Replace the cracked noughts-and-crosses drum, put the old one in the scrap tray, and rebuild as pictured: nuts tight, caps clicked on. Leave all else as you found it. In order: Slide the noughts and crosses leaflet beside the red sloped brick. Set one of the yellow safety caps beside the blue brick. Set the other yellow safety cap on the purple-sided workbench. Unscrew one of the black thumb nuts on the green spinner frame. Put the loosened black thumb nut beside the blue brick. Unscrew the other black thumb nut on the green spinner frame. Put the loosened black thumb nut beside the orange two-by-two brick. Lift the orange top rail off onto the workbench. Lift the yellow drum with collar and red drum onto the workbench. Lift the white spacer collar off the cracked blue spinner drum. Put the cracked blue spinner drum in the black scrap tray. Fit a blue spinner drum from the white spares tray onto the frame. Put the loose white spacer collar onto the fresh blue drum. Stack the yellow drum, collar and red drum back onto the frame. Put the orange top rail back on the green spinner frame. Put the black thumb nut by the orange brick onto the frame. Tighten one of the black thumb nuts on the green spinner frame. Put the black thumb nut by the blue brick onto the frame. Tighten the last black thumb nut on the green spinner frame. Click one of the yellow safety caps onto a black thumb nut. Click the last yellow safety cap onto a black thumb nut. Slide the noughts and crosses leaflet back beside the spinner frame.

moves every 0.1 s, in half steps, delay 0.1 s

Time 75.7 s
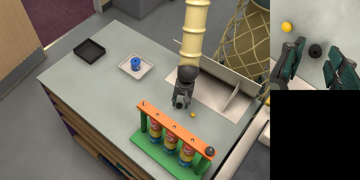C555 R544744403500600500405500530046e556583461

R514408423500582500500
R514410418500586500500
R513410415500588500500e572468476
R513412415500590500500e573476475
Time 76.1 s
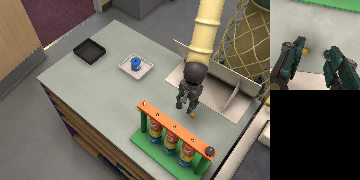C555 R547724387500600500440500580045e570572457

R513412415500592500500
R513414415500590500500
R513416415500590500500
R513420412500592500500
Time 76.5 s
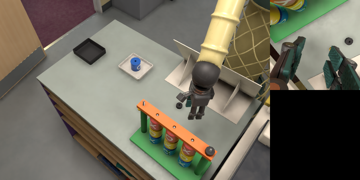C555 R549705368500600500504500600045e586568450

R513428409500592500500
R513436406500592500500
R515448403500590500500
R515460401499590502500
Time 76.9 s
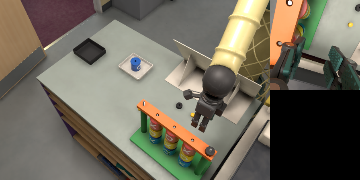C555 R551689348500600500567500574045e600574443

R513478409499580502500
R511492418499570502500
R505502437499554502500
R502506457500536500500
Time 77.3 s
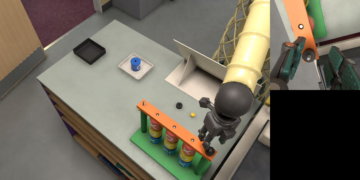C555 R554684329500600500597500526045e602594436

R501506477498520499500
R498506493
R497502500499500502500
hold
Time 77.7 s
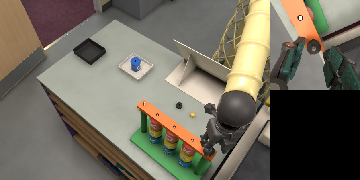C555 R555685324500600500599500513045e599606434

hold
hold
R497502500
R496502502
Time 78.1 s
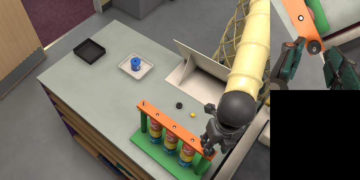C555 R554685324500600500599500513045e599606434

hold
hold
hold
R500508500
R500518500
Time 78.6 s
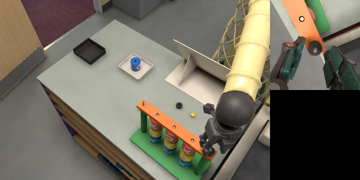C555 R554685324500600500599500514045e599606434

R500532500
R500536500
R502532501
R502524501
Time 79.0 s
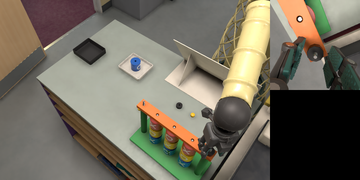C555 R554692324500600500599500514045e598610434

R503512500
hold
R500498500
R500500500500500500460
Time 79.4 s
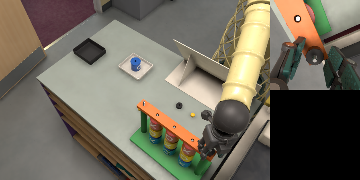C555 R554694324500600500599500514045e598612433

R500500500500500500460
R500500500500500500460
R500498500500500500470
hold
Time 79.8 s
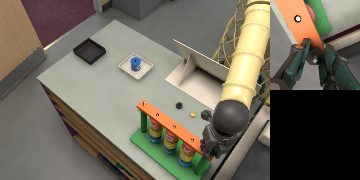C555 R554695324500600500599500514026e598612433

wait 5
R503496500
hold
hold
R503496500500472500500
R503496500500440500500
R503496500500414500500
R502496501500400500500
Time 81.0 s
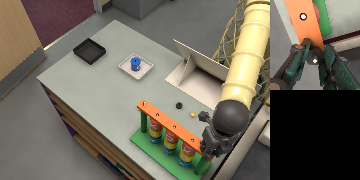C555 R554695324500600500594500534026e598612433

R502496501500394500500
R503496500500392500500
R503496500500392500500
R503496500498394499500
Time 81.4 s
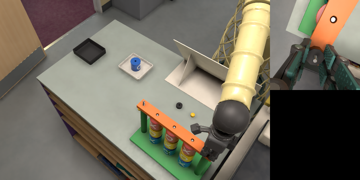C555 R554695324499600500543500590026e596611434

R503496500498392499500
R503496500500392500500
R503496500500392500500
R503496500500394500500
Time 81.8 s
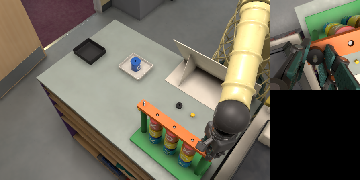C555 R554695324499600500465500594026e594610435

R503496500500394500500
R503496500500392500500
R503496500500392500500
R503496500500394500500
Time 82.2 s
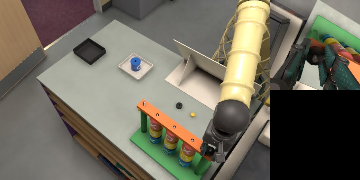C555 R554695324499600500408499539026e592610435

R503496500500394500500
R503496500500392500500
R503496500500392500500
R503496500500394500500
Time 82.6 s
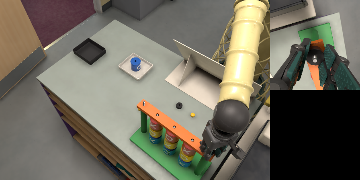C555 R554695324499600500408499461026e590609436

R503496500500394500500
R503496500500394500500
R503496500500394500500
R503496500500392500500
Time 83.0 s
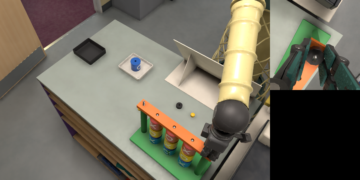C555 R554695324499600500464500407026e588610437

R503496500500392500500
R503496500500396500500
R503496500500408500500
R503496500500426500511
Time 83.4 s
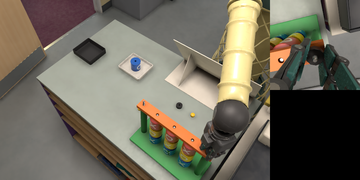C555 R554694324500600500542500409026e586610437

R503496500500458500500
hold
hold
R499500502500506500500
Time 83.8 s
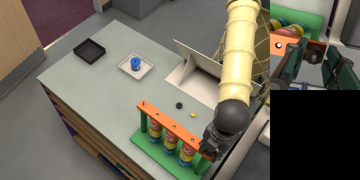C555 R555694324499600500570500429037e585611438

R499500502500528500500
R502498501500558500500
R503500500500584500500
R501500498500598500500
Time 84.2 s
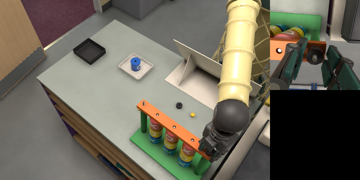C555 R555694324500600500553500415037e586610437

R500500500500604500500
R499498502500608500500
R499498502500608500500
R502500501500606500500
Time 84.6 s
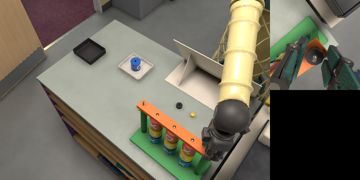C555 R554694324500600500479500402037e588610437

R503500500500606500500
R501500498500608500500
R500500500500606500500
R499500502500606500500
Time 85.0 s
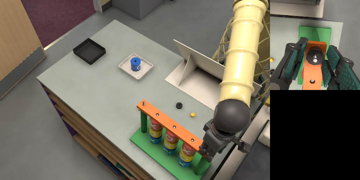C555 R555694324499600500415499448037e590609436

R500498500500606500500
R502500501500606500500
R502500501500606500500
R500498500500606500500
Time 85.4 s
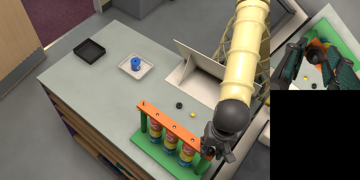C555 R554694324499600500403499525037e592609436

R500498500500608500500
R500500500500608500500
R502500501500606500500
R502500501500606500500
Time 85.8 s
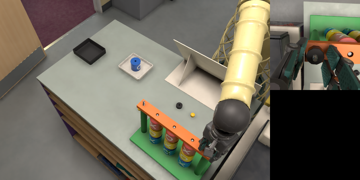C555 R554694324499600500451500587037e594610435

R500500500500606500500
R500500500500606500500
R500500500500608500500
R500500500500608500500
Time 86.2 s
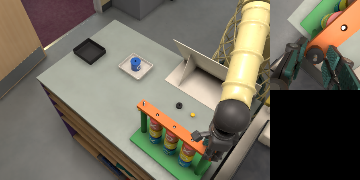C555 R554694324499600500529500596037e596610434

R502500501500608500500
R502498501500604500500
R500498500500590500500
R500500500500572500500
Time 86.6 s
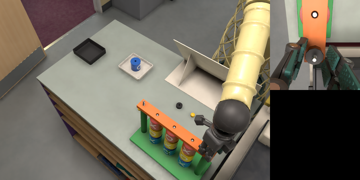C555 R554694324499600500589500546037e597611434

R500500500500542500500
hold
hold
hold
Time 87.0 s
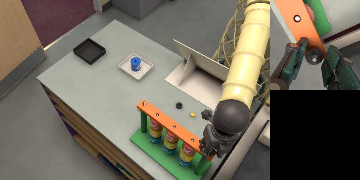C555 R554694324500600500599500513037e598612433

R500500500500500500462
hold
hold
hold
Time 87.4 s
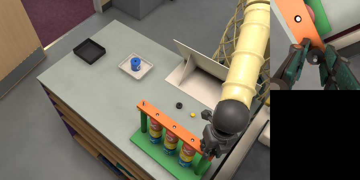C555 R554694324500600500599500513028e598612434

R502498501499484502500
R502500501499456502500
R502500501500428500500
R502500501500408500500
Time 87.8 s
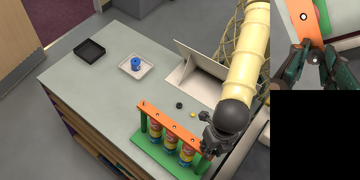C555 R554694324499600500594501534028e598610434

R502500501500396500500
R502500501500392500500
R502500501500394500500
R502500501500394500500
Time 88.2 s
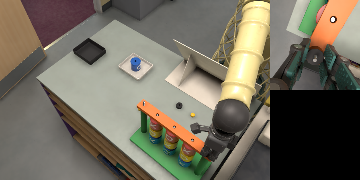C555 R554694324500600500543500590028e596610434

R502500501500392500500
R502500501500392500500
R502500501500392500500
R502500501500394500500
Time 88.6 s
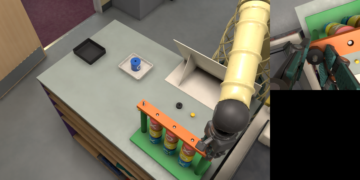C555 R554694324500600500465500594028e594610435

R502500501500394500500
R502500501500392500500
R502500501500392500500
R502500501500394500500
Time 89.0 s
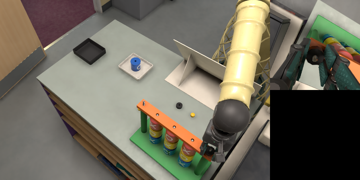C555 R554694324499600500408500539028e592610435

R502500501500394500500
R502500501500394500500
R502498501500392500500
R502498501500392500500
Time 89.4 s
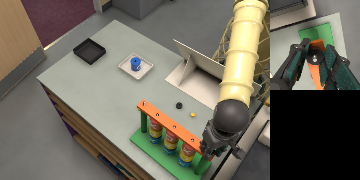C555 R554694324499600500408499461028e590610436

R502498501500394500500
R502498501500394500500
R502498501500392500500
R502498501500392500500
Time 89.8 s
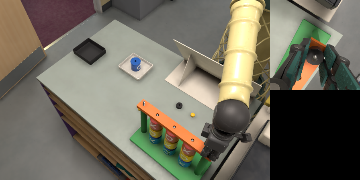C555 R554694324499600500464500407028e588610437

R502498501500394500500
R502498501500394500500
R502498501500400500500
R502498501500416500500
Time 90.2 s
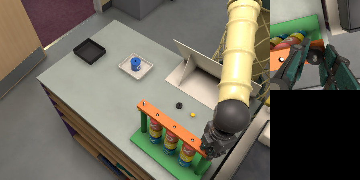C555 R554694324499600500542500409028e586610437

R502498501500444500510
R502498501500474500500
hold
hold
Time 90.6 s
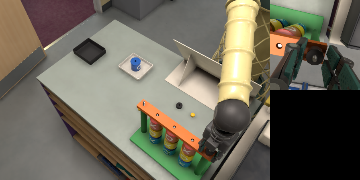C555 R555694324499600500571500429038e585610438

R500500500500516500500
R500500500500544500500
R500500500500572500500
R500500500500594500500
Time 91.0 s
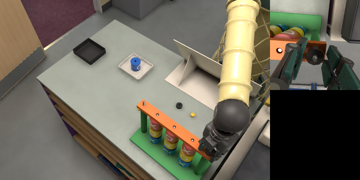C555 R554694324499600500553500415038e585610438

R502500501500604500500
R502498501500606500500
R500498500500606500500
R500500500500606500500
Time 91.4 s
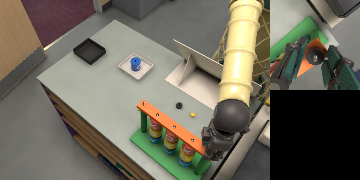C555 R554694324499600500479500402038e587610437

R500500500500608500500
R500500500500608500500
R502500501500606500500
R503500500500606500500
